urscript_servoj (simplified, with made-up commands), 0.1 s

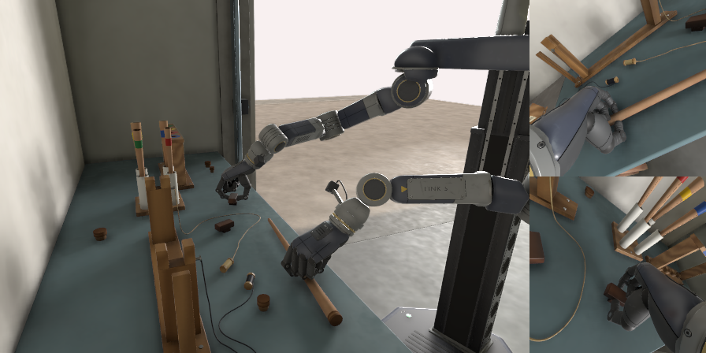R joints 72 63 -84 78 27 -66 57, 539 -513 20, 1 -8 -100, 70 -71 6, 10, tips 18 29 107, 19 63 108, 6 44 66, -10 41 58, -21 40 53. L joints -3 63 -73 51 34 -48 44, 637 -106 1, 6 -11 -99, -94 32 -9, 3, tips 17 -34 106, 19 -60 107, 6 -44 69, -10 -40 62, -21 -39 57. Torso joints 536. Base. Camera 1102 330 449, -60 -73 -33, -77 64 0
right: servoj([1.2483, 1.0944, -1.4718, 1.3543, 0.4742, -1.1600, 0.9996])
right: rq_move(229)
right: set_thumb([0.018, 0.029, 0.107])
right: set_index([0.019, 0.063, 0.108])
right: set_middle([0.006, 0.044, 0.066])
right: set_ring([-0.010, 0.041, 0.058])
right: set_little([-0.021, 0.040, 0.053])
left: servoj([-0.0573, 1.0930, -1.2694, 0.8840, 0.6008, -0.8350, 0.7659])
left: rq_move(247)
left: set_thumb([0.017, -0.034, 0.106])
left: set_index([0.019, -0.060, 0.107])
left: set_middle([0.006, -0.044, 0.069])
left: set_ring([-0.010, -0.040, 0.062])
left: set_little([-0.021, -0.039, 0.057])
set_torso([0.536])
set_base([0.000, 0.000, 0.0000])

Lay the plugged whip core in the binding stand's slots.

right: servoj([1.3136, 1.1245, -1.4998, 1.5113, 0.5115, -1.1729, 0.9437])
right: rq_move(255)
right: set_thumb([0.019, 0.048, 0.097])
right: set_index([0.022, 0.043, 0.096])
right: set_middle([0.006, 0.044, 0.064])
right: set_little([-0.021, 0.041, 0.052])
left: servoj([-0.0195, 1.1212, -1.2920, 0.9704, 0.5878, -0.8940, 0.8202])
left: rq_move(255)
left: set_thumb([0.020, -0.051, 0.096])
left: set_index([0.021, -0.044, 0.098])
left: set_middle([0.006, -0.044, 0.066])
left: set_ring([-0.010, -0.040, 0.059])
left: set_little([-0.021, -0.039, 0.055])
